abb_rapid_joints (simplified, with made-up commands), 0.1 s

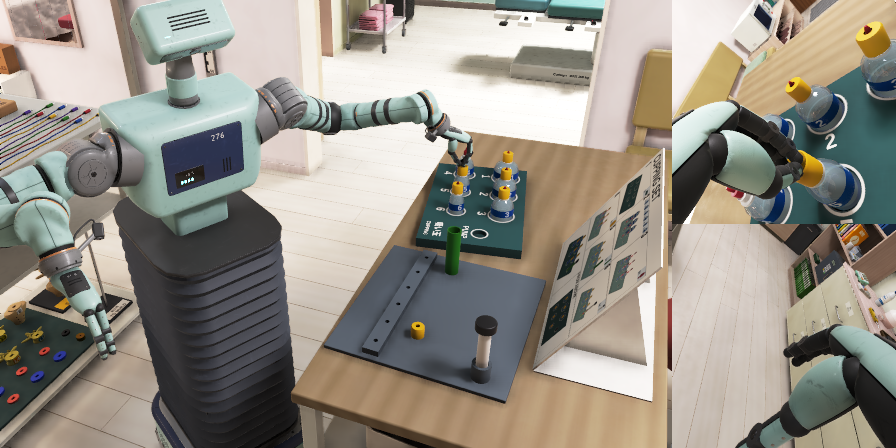R joints 14 87 10 126 100 -91 68, 426 -369 231, 0 1 -100, 100 0 0, 81, tips 13 -10 103, 18 89 104, 3 90 105. L joints -31 48 53 113 65 -92 69, 218 675 117, 4 8 -100, -46 -88 -9, 0, tips 13 -36 102, 19 -44 104, 5 -42 103. Torso joints 240. Base. Camera 1306 -507 925, -69 48 -53, 59 81 -3
T_ROB_R: MoveAbsJ [13.9,86.5,9.8,126.5,99.7,-91.2,68.1], v10, fine, tool0;
T_ROB_R: g_MoveTo 80.6;
T_ROB_R: Set_thumb [12.6,-10.3,103.3];
T_ROB_R: Set_index [17.8,89.0,104.3];
T_ROB_R: Set_middle [3.4,89.6,105.3];
T_ROB_L: MoveAbsJ [-31.1,47.5,52.6,113.1,64.5,-91.7,68.8], v10, fine, tool0;
T_ROB_L: g_MoveTo 0.0;
T_ROB_L: Set_thumb [13.5,-35.6,102.1];
T_ROB_L: Set_index [19.0,-44.0,104.1];
T_ROB_L: Set_middle [5.4,-42.4,103.1];
Set_torso [240.1];
Set_base [0.0,0.0,0.0];

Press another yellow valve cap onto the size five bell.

T_ROB_R: MoveAbsJ [15.5,87.2,8.3,126.7,99.8,-91.3,69.0], v80, fine, tool0;
T_ROB_L: MoveAbsJ [-30.3,46.8,51.2,111.5,62.8,-89.8,67.4], v80, fine, tool0;
T_ROB_L: Set_thumb [13.6,-39.9,101.1];
T_ROB_L: Set_index [18.6,-41.7,103.3];
T_ROB_L: Set_middle [5.4,-42.3,102.8];
Set_base [0.0,0.1,0.0];
